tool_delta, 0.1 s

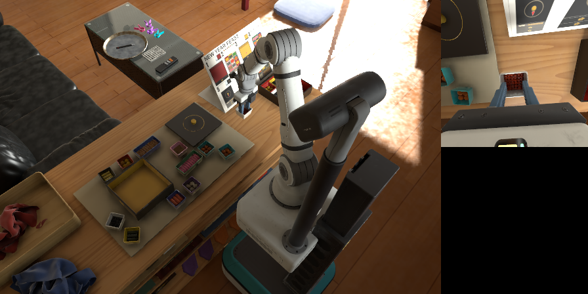R 109 1190 1081, 0 100 1, 69 0 73, 34. Base. Camera 1308, 0 81 59, 100 0 0

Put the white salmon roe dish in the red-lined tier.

R496559500500500501504
